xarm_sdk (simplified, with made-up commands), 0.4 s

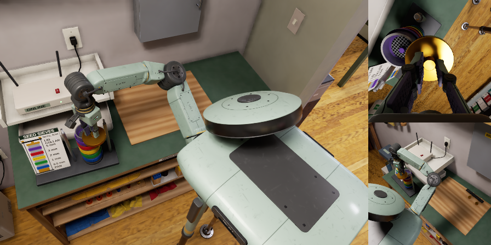R 561 284 1089, -1 0 -100, -96 -28 1, 20. Base. Camera -50 462 1975, 40 -44 -80, -64 -76 11
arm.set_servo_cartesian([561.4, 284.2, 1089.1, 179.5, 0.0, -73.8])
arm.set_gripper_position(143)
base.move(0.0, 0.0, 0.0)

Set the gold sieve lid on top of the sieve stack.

arm.set_servo_cartesian([619.8, 295.3, 1083.0, 180.0, 0.2, -74.2])
arm.set_gripper_position(98)
base.move(-0.1, 0.1, 0.0)
